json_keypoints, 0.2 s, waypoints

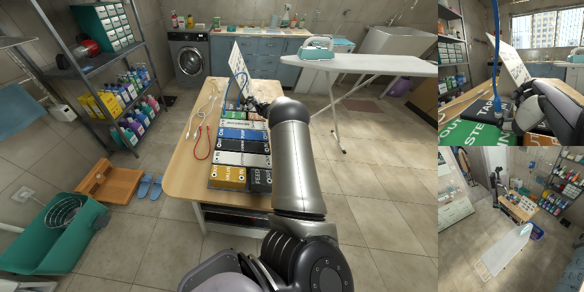R 658 -470 856, 69 48 -54, 68 -69 26, 14, tips 15 21 91, 14 58 92, 5 37 62, -8 34 55. Base. Head -28 48. Camera 121 -40 1286, 59 -32 -74, -47 -88 0
{"arm": {"points": [574.5, -526.9, 921.2, 646.2, -458.0, 851.9, 669.2, -481.4, 860.7], "thumb": [14.7, 20.9, 90.6], "index": [14.2, 58.4, 91.8], "middle": [5.2, 36.6, 62.3], "ring": [-8.4, 34.0, 55.1]}, "base": [0.0, 0.0, 0.000], "head": [-0.494, 0.836]}

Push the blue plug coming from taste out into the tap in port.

{"arm": {"points": [579.3, -528.9, 921.9, 647.8, -455.5, 853.9, 671.2, -479.6, 860.2], "thumb": [14.5, 20.7, 90.6], "index": [14.2, 57.7, 91.6], "middle": [5.2, 37.0, 62.2], "ring": [-8.4, 34.0, 55.0]}, "base": [-0.1, 0.0, 0.000], "head": [-0.492, 0.836]}
